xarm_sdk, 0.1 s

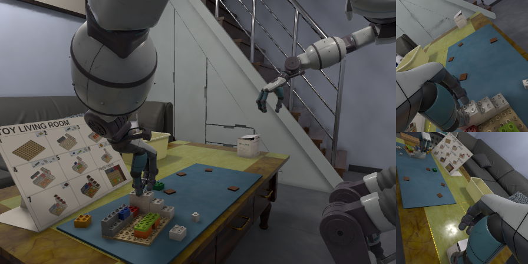R 541 -459 277, 1 0 -100, 70 71 1, 50, tips 22 23 153, 30 93 155, 6 93 154. L 634 360 89, 3 -2 -100, -29 96 -3, 13, tips 20 -39 153, 34 -73 154, 9 -71 150. Camera 105 865 369, 55 -82 -16, -83 -56 1
right.set_servo_cartesian([540.5, -459.4, 276.8, 179.6, 0.1, 135.3])
right.set_gripper_position(356)
right.move_thumb(21.7, 22.7, 153.1)
right.move_index(29.8, 93.0, 154.8)
right.move_middle(5.9, 93.0, 154.4)
left.set_servo_cartesian([633.7, 360.2, 89.5, -178.3, 1.0, -163.0])
left.set_gripper_position(92)
left.move_thumb(20.0, -38.8, 153.5)
left.move_index(33.5, -73.0, 154.4)
left.move_middle(8.9, -71.3, 149.7)

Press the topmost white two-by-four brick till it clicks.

right.set_servo_cartesian([542.6, -458.3, 276.2, 179.8, 0.1, 135.3])
right.set_gripper_position(355)
right.move_thumb(21.7, 23.0, 153.1)
right.move_index(29.8, 93.2, 154.9)
right.move_middle(5.8, 92.9, 154.4)
left.set_servo_cartesian([631.1, 363.3, 74.5, -178.9, 0.0, -162.8])
left.set_gripper_position(0)
left.move_thumb(21.3, -45.0, 152.3)
left.move_index(33.5, -72.4, 154.3)
left.move_middle(9.0, -73.4, 152.5)
